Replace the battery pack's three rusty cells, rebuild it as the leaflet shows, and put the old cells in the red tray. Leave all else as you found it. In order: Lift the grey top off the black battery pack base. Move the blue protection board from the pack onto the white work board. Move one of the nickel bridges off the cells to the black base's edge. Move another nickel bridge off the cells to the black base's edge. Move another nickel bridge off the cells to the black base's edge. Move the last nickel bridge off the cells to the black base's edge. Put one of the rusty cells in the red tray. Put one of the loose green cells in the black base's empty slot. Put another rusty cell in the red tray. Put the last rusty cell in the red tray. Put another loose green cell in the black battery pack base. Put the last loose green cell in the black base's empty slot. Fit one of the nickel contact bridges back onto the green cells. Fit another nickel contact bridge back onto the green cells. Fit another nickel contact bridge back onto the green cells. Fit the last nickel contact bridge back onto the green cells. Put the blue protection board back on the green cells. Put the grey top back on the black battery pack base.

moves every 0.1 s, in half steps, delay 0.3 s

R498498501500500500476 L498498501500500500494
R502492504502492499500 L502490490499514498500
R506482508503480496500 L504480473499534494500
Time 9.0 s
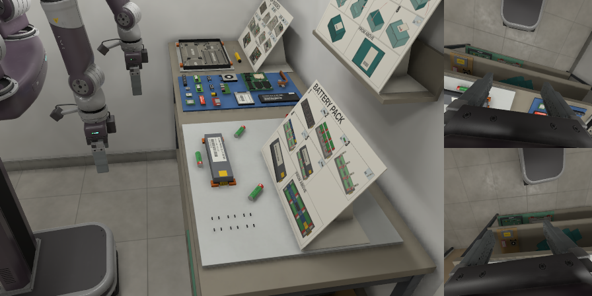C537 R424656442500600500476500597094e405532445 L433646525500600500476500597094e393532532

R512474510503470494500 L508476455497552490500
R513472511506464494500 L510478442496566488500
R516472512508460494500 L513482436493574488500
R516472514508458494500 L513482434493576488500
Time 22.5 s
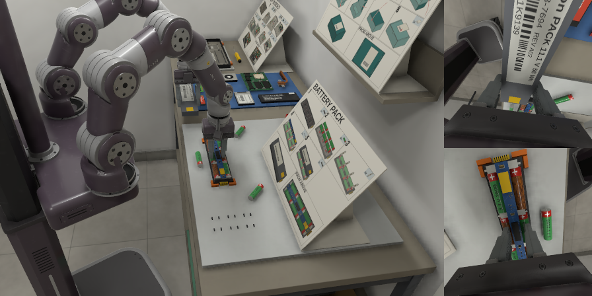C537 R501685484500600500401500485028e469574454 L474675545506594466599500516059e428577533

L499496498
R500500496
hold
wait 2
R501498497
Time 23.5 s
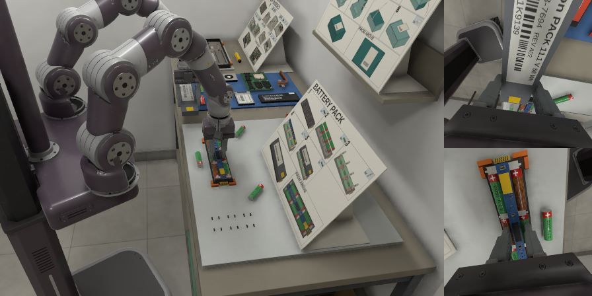C537 R502685484500600500401500484028e469574454 L474675545506594466599500516059e428577533

R498498501500500500484
hold
R499500498
hold
R499492498
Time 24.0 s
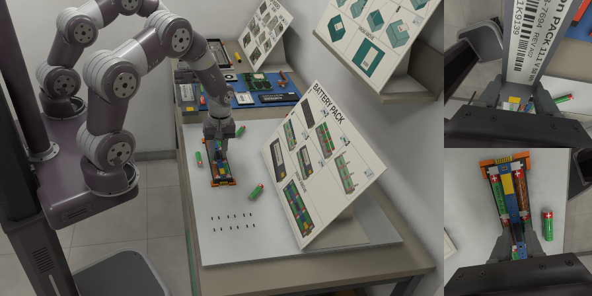C537 R502685484500600500401500484017e469574454 L474675545506594466599500516059e428577533

R499482498
R512476501
R534482504
R557494508
R572506511
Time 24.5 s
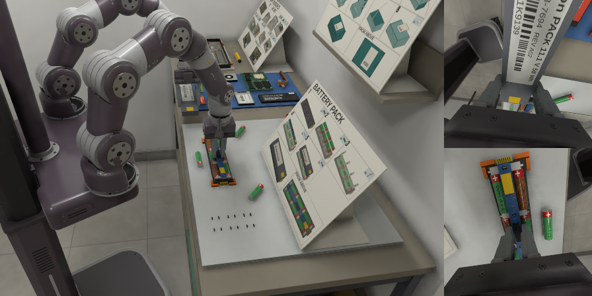C537 R502683484500600500401500484017e469573453 L475675545506594466599500516059e428577533

R559522509
R530540505
R504544500
R496530497
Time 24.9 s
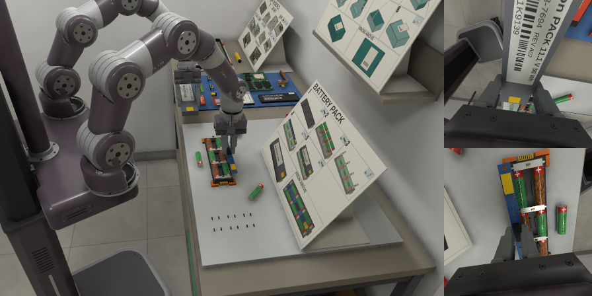C537 R514683486499600500401499484017e477578455 L475675545506594466599500516059e428577533

R497514499
R499504498
hold
hold
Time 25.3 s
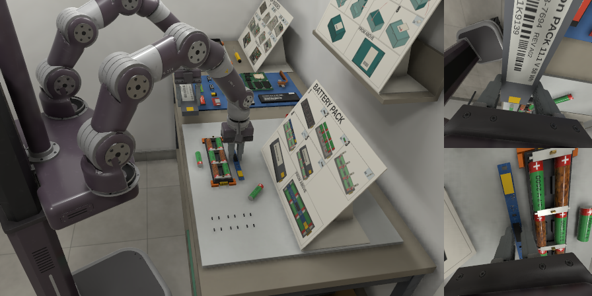C537 R516690486500600500401500484017e479582457 L474675545506594466599500516059e428576533

R499500498500500500511
hold
hold
hold
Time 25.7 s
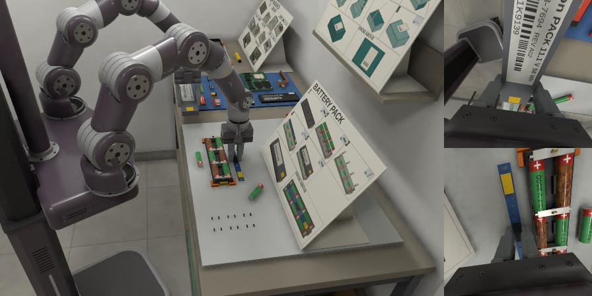C537 R516691486500600500401500484018e479582457 L474675545506594466599500516059e428577533

R499494498
R499482498
R499470498
R497464499
R492462486500500500531
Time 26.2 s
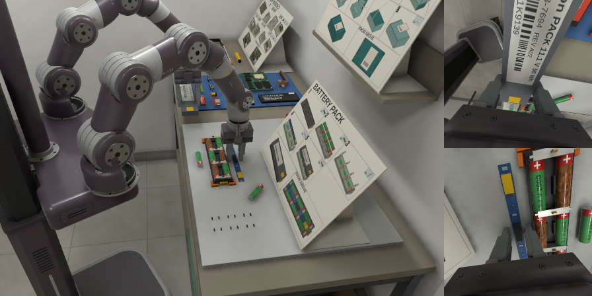C537 R516690486500600500401500484028e479581456 L475675545506594466599500516059e428577533

R485462463
R479468439
R473480419
R471490411
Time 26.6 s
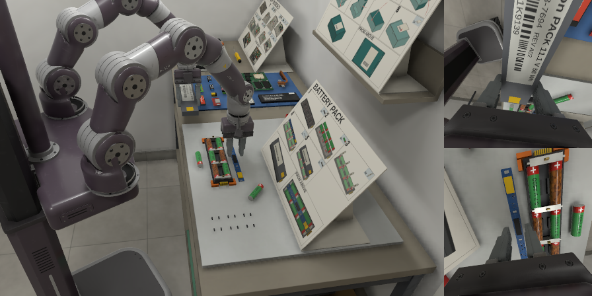C537 R516683484500600500401500484048e475576453 L474675545506594466599500516059e428576533

R470496410
R473506419
R476518434
R483528455
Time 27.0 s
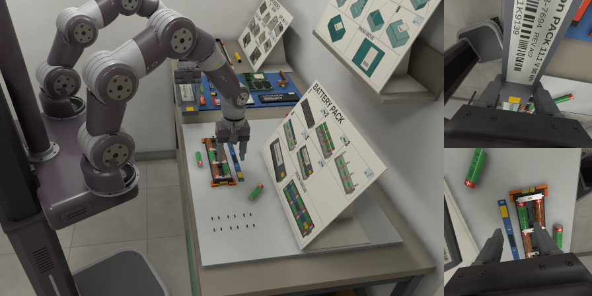C537 R510679468500600501401500484059e470569442 L474675545506594466599500516059e428577533

R491532480
R496526493
R499512498
hold
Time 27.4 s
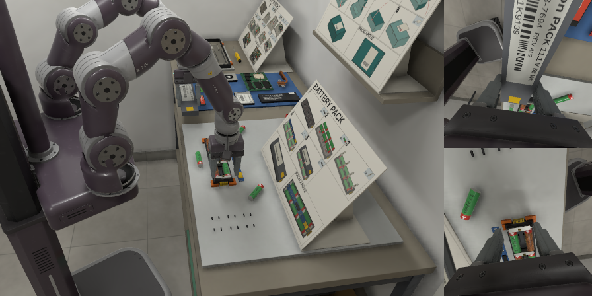C537 R506684456500600501401500484059e471570439 L474675545506594466599500516059e428577533

hold
hold
hold
R498498501500500500488
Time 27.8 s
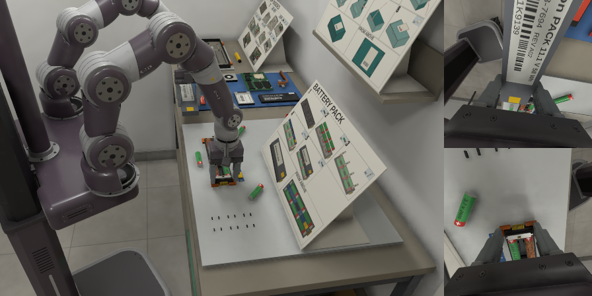C537 R506686456500600500401500484059e472570439 L475675545506594466599500516059e428577533

hold
hold
hold
R499488498
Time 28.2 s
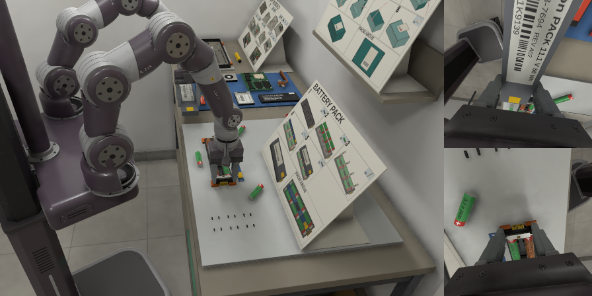C537 R506686456500600500401500484051e472570440 L475675545506594466599500516059e428577533

R499470498
R486464491495500498500
R467476477487500498500
R456496469483500498500
R463508472484500500500
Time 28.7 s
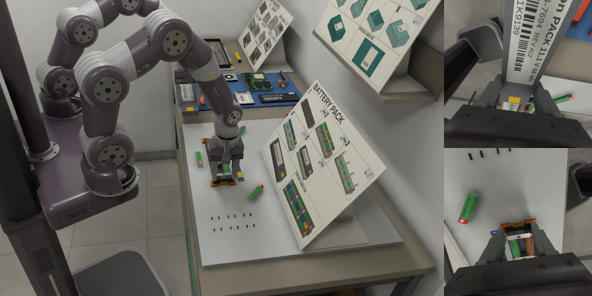C537 R506682456500600499401500484051e469568438 L475675545505594466599500516059e428577533

R477510483488500499500
R488506490
hold
hold
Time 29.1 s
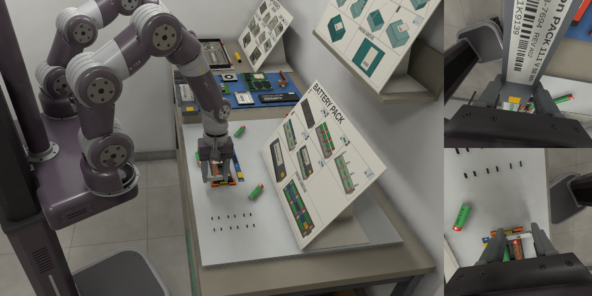C537 R499682451502599488401500484051e465567439 L474675545506594466599500516059e428577533

hold
R499506498503500501500
R501514497
R501520497
R499520498
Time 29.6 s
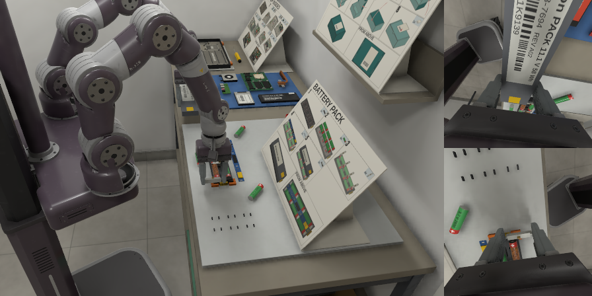C537 R498683450502599488401500484051e465567439 L474675545506594466599500516059e428577533

R497516499502500499500
R498510501
R498504501
hold
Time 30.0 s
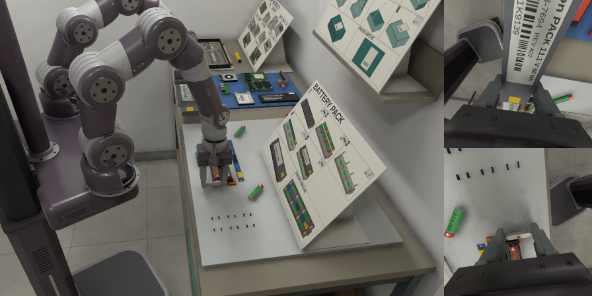C537 R499687450501599489401499484051e468569440 L475675545506594466599500516059e428577533

hold
R498500501500500500510
R498500501500500500508
hold
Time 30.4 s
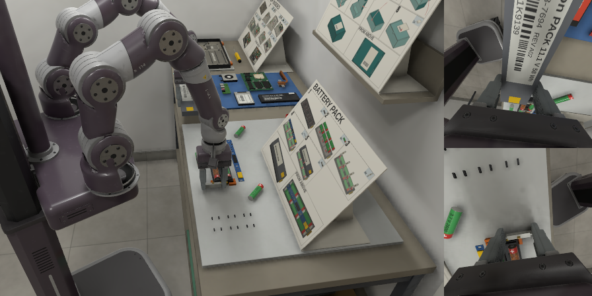C537 R499688450502599490401500484051e468570440 L474675545506594466599500516059e428577533

hold
R499498498
R499486498
R499472503
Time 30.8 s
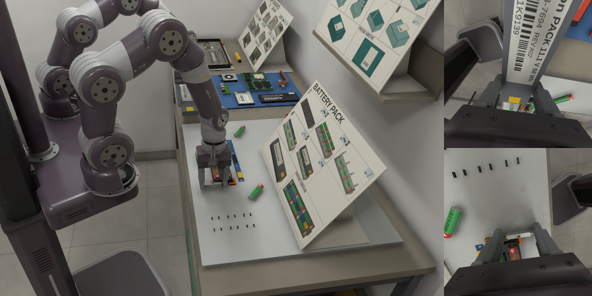C537 R499688451502599490401500484059e468570440 L475675545506594466599500516059e428577533

R503462528503500501500
R510464553507500501500
R516476577510500502500
R519488587513500502500
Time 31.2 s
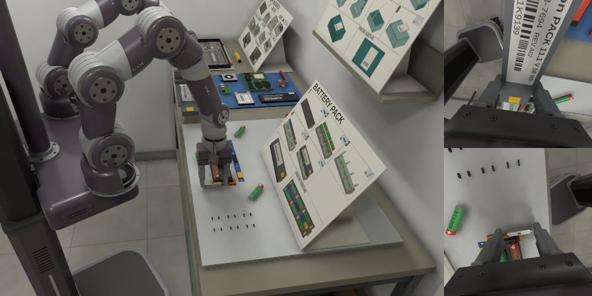C537 R499683453502600490401500484059e466567439 L475675545506594466599500516059e428577533

R517506579511500503500
R513518563510500502500
R505528536
R502530512
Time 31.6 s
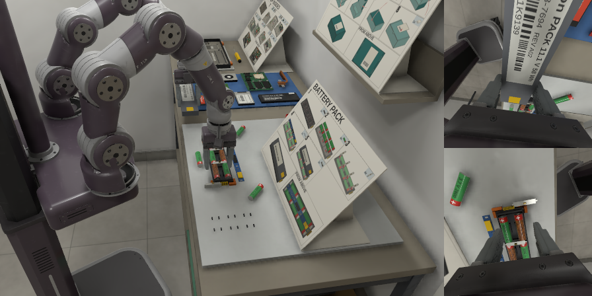C537 R503681469500600497401500484059e468568445 L475675545506594466599500516059e428577533

R498520501
hold
R497500499
hold
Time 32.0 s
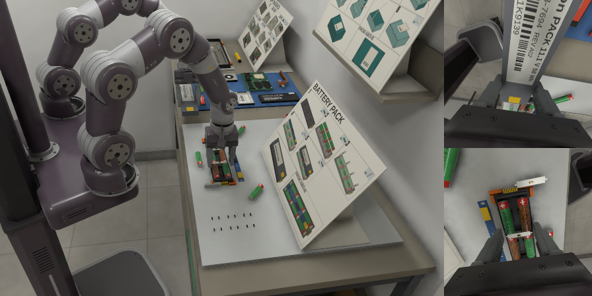C537 R504686474500600499401500484059e471572449 L475675545506594466599500516059e428576533

R499500498500500500488
hold
hold
hold
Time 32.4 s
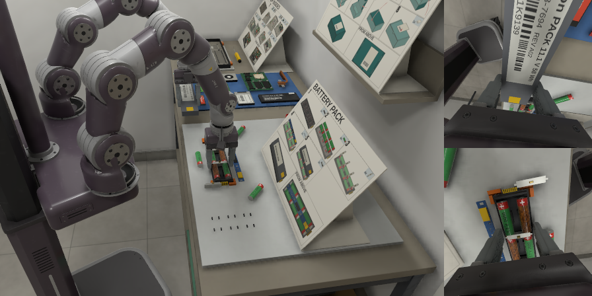C537 R504686474500600500401500484057e471573449 L474675545506594466599500516059e428577533

R497494499
R497478499
R502462495
R516464471497500499500
R532478445493500499500
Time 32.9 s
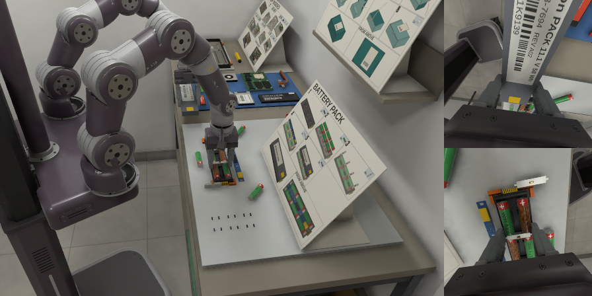C537 R504686474500600500401500484051e470572448 L475675545506594466599500516059e428577533

R544494425488500499500
R545504419487500498500
R537512433489500497500
R525514453492500498500
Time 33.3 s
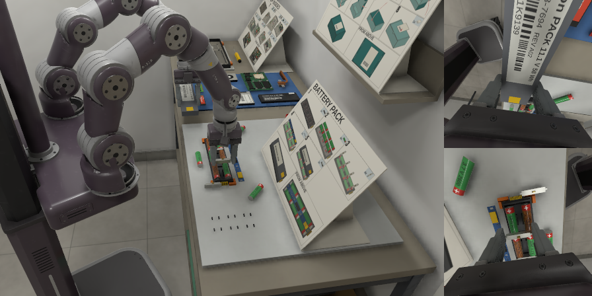C537 R508680466500600497401500484051e471569443 L474675545506594466599500516059e428577533

R513510473495500498500
L497498499
hold
hold
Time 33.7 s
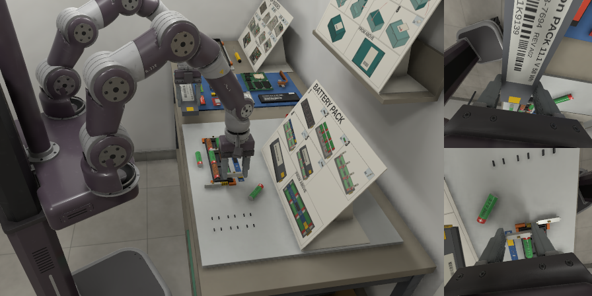C537 R515682454501600491401500484051e475571440 L475675545506594466599500516059e428577533

hold
R498508496497500499500
R499518494
R498522496
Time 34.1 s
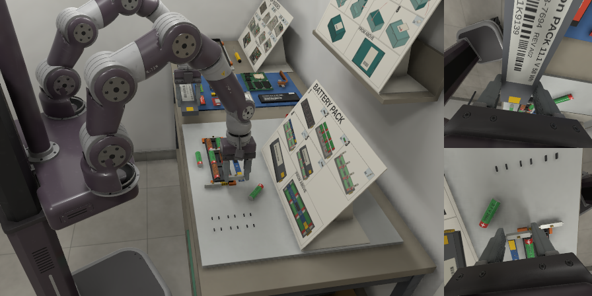C537 R515683453502600490401500484051e475571440 L474675545506594466599500516059e428576533

R499518498
R498514501
R496510502
hold
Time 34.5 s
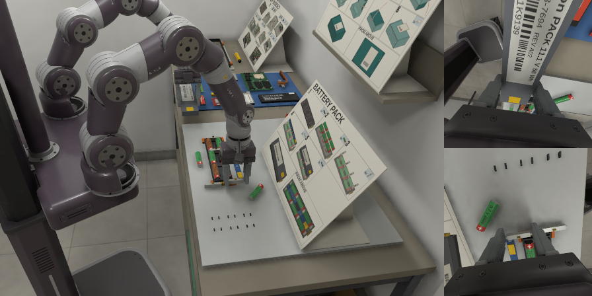C537 R516687453502599489401500484051e477573442 L475675545506594466599500516059e428576533

R496504502
hold
R496504502500500500510
R496504502500500500508
hold
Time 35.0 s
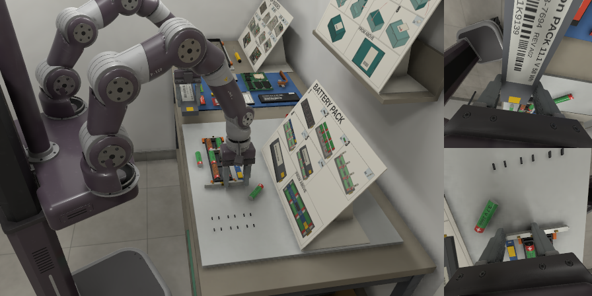C537 R516688453502599489401500484051e478574442 L474675545506594466599500516059e428577533

R497504499
R497502499501502497500
R497490499
R496474505
R491458530502500499500
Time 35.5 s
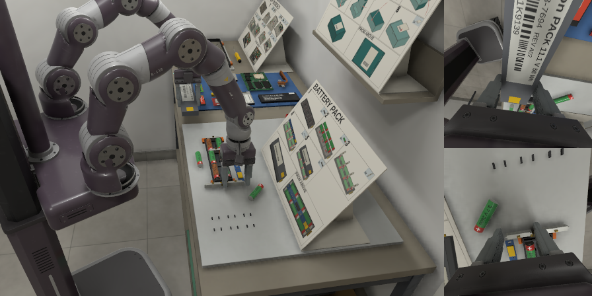C537 R515688453501599489401499484059e478574442 L474675545506594466599500516059e428577533

R481454558503500501500
R473468585505500502500
R468484601505500502500
R466494606507500501500
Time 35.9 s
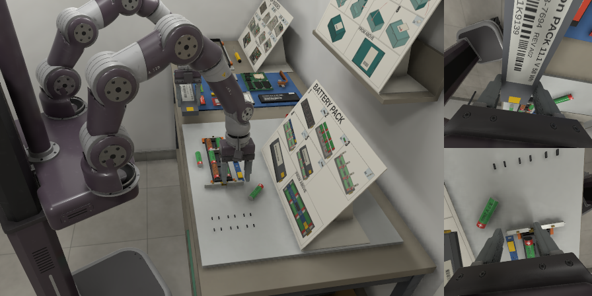C537 R514682457502599489401500484059e473570443 L475675545506594466599500516059e428576533

R465494609508500502500
R465494609508500502500
R465496609508500502500
R467496608508500502500
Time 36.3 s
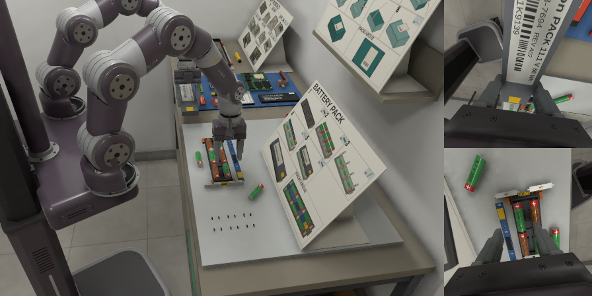C537 R508679478502600493401501484059e470571452 L475675545506594466599500516059e428576533

R467500604508500502500
R472514588507500501500
R478532564
R488538533504500500500
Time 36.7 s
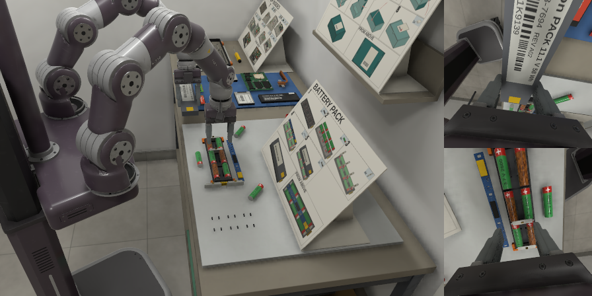C537 R502678500500600497401500484059e467576463 L474675545506594466599500516059e428576533

R497534511
R497520499
hold
R499500498
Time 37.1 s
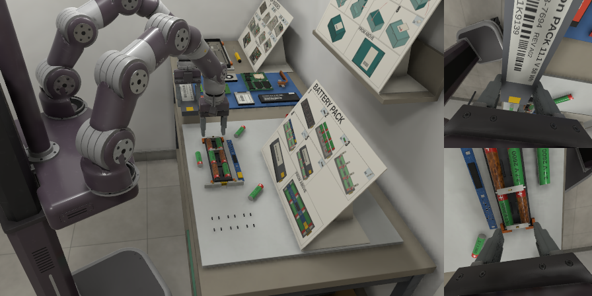C537 R498684511500600499401500485059e468582469 L474675545506594466599500516059e428576533

hold
R499500498500500500488
R499498498
hold
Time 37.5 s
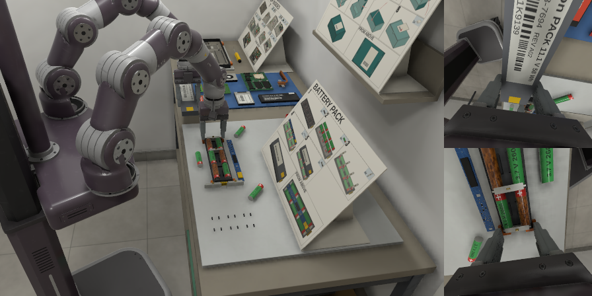C537 R498686511500600500401500484059e468582469 L474675545506594466599500516059e428576533

hold
R499494498
R499478498
R501462502503500501500
R513468511511500503500
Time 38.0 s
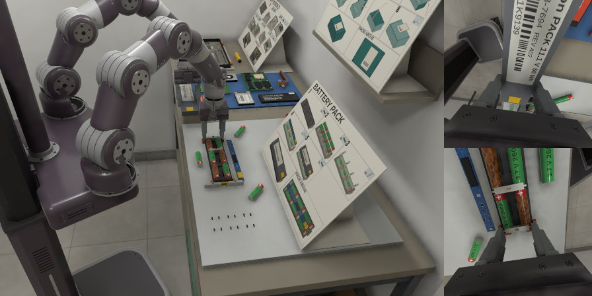C537 R498686511500600500401500484051e468582469 L474675545506594466599500516059e428576533

R527486522520500503500
R533504523522500502500
R529510521519500501500
R516508512
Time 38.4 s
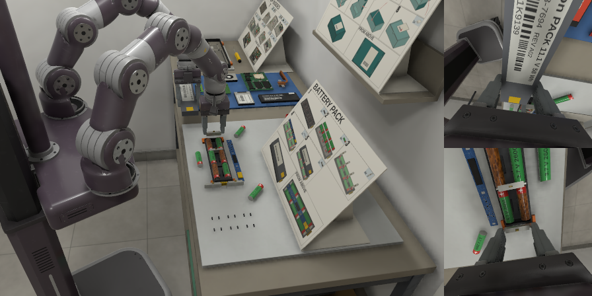C537 R500681513499600504401500484051e469580467 L474675545506594466599500516059e428576533

hold
R499498498502500499500
hold
hold
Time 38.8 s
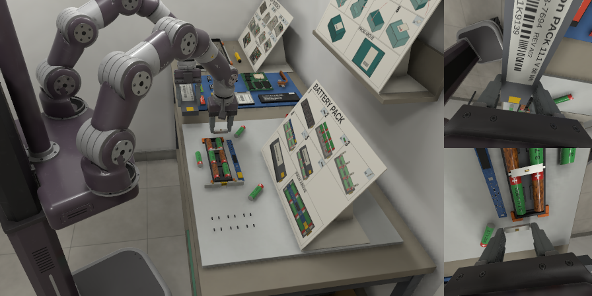C537 R505683517498599515401500484051e471582467 L475675545506594466599500516059e428576533

R497508499497500499500
R496516502495500498500
R498520501
R497518499
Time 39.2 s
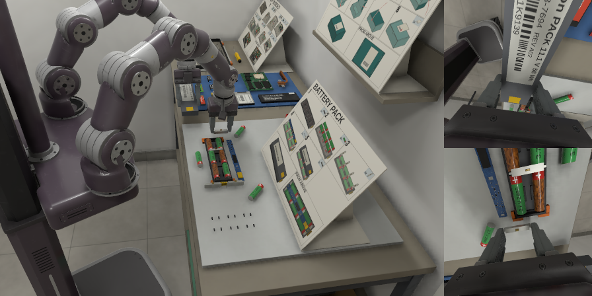C537 R505683517498599515401500484051e472582467 L474675545506594466599500516059e428576533

R497514495500500500500
R499510494
hold
hold
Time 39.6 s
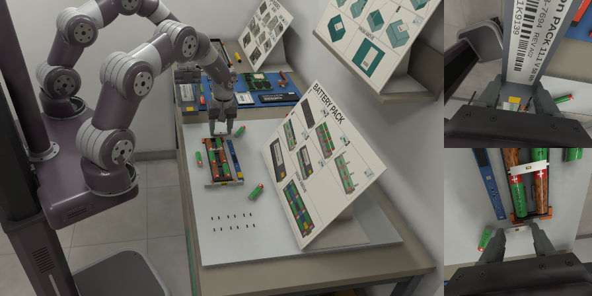C537 R504687517499599513401501484051e472584469 L474675545506594466599500516059e428576533

hold
R498498496498500501510
R498498496498500501508
R499498498
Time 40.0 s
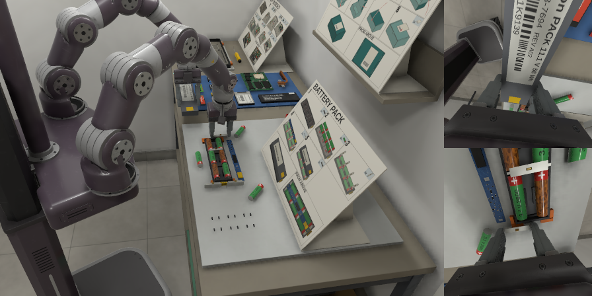C537 R504688517498599513401500484051e472585469 L474675545506594466599500516059e428576533

hold
R499496498
R499484498
R499470494
R494462472497500499500
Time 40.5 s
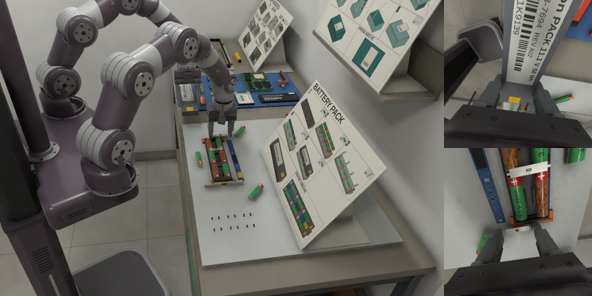C537 R504688517498599512401500484059e473585469 L474675545506594466599500516059e428576533

R489464445492500498500
R486476423487500498500
R483488414486500499500
R484506420487500500500
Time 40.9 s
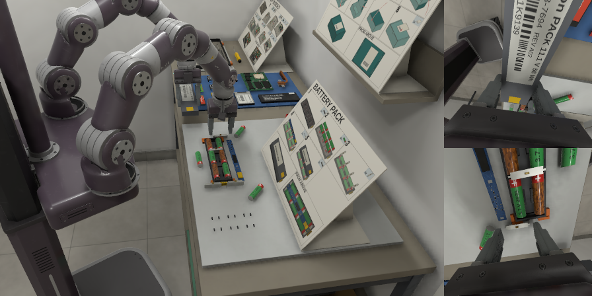C537 R504682513498599511401500484059e470579465 L474675545506594466599500516059e428576533

R488518439488500499500
R494530463
R497530486
R497520495
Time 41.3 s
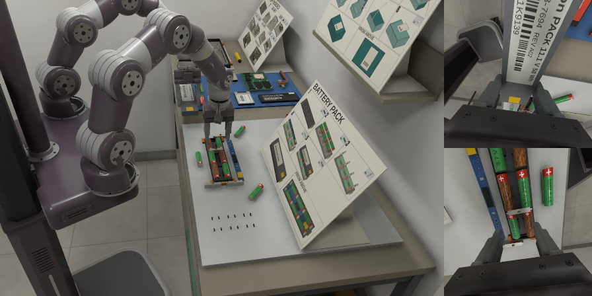C537 R501681498499600502401500484059e468575459 L474675545506594466599500516059e428576533

hold
hold
hold
R500500500500500500488
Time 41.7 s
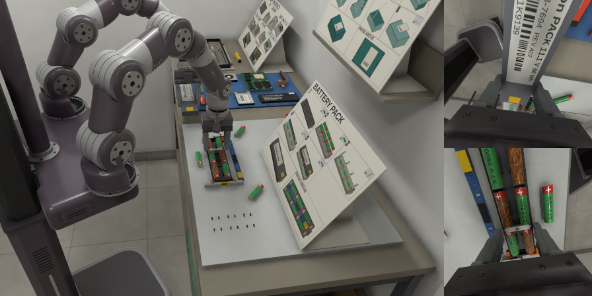C537 R501686495500600500401500484059e469577460 L475675545506594466599500516059e428576533

R500500500
hold
hold
R499494498
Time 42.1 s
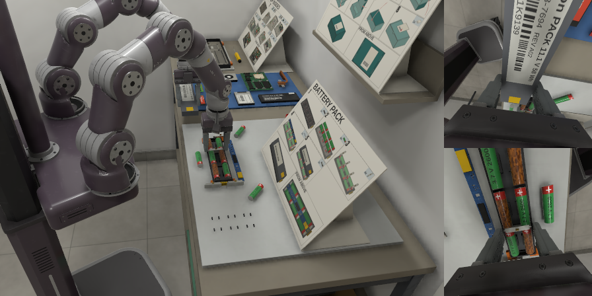C537 R501686495500600500401500484051e470577460 L474675545506594466599500516059e428576533

R499478498
R495462503
R480464526505500502500
R463478554511500503500
R451492574515500503500
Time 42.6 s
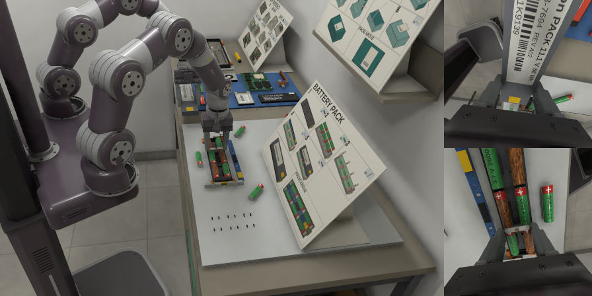C537 R501684495500600500401500484051e468575459 L474675545506594466599500516059e428576533

R448502577517500502500
R457510564517500502500
R469514544513500502500
R483510523
